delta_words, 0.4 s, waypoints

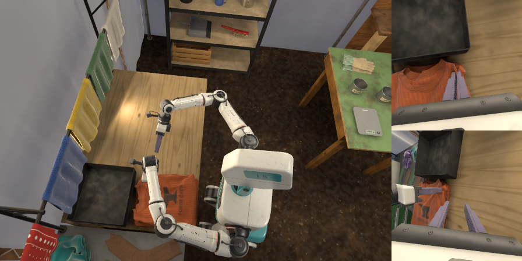R -140 1369 584, -21 81 -55, 6 58 82, 49. L -195 1429 426, -17 99 -1, 7 2 100, 4. Base. Camera 2304, 5 89 45, 100 -6 0

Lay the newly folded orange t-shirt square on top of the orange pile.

R right 0 L down 7 away 2 tipnear 9 tipleft 1 close 3 B500500500
